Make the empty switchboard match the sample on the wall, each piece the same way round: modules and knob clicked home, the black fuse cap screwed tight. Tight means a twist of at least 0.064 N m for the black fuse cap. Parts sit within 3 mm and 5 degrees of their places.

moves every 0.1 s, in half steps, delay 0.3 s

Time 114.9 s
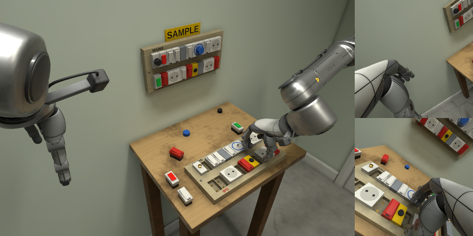C537 R559635384496600502445496584053t513516634i526585636m507584635r489546562e637561415 L446573321500600500556500417103t509510633i525388635m506387635r489387631e440557223

R566504563507502504500r500500503
R566510563507502504500
R564516559507502504500
R551516545505500503500
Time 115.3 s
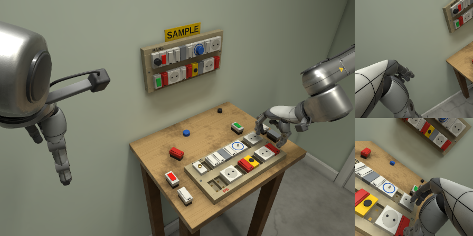C537 R573633398494600508446490584059t512513634i526588636m507588635r489543570e661554409 L447573321500600500556500417103t509510633i525388635m506387635r489387631e440557223

R536514531505500503500
R517506516
R505500503
R501498498
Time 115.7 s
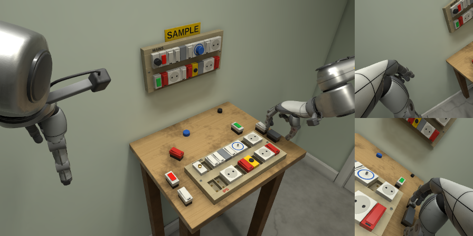C537 R586637410492599513447485583059t512513634i526588636m507588635r489544571e681552398 L447573321500600500556500417103t509510633i525388635m506387635r489387631e440557223

hold
R501502498
R501514498e485506508
R500526500500502500500
R500526500
